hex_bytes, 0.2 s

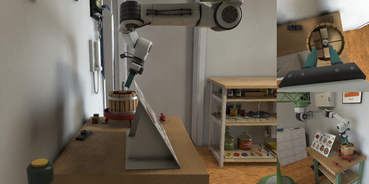R -59 189 1369, -40 92 1, 3 0 100, 40. Base. Camera 410, 0 17 99, 100 1 0

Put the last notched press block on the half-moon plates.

80080080080080080092282E7AC800
